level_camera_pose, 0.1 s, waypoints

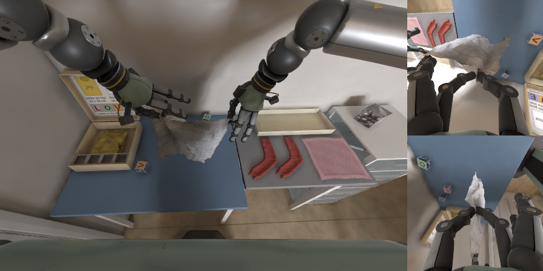R 96 379 364, -38 92 4, 20 13 -97, 0, tips 0 -8 145, 23 79 145, 0 6 148, -23 78 145. L -128 321 329, 37 90 23, -93 36 6, 0, tips 0 12 144, 23 -78 145, 0 -6 145, -23 -89 140. Base. Head 0 52. Camera 1547, 0 79 61, 100 0 0
R524595341462592504520513403000t500500500i500500500m500500500r500500500 L468580332537590523407536506000t500500500i500500500m500500500r500500500 B500500500 E500500

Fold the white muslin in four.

R524593341465594506522514404000t500514494m500478489 L467583330533591524406534502000t500492496m500512494 E500503
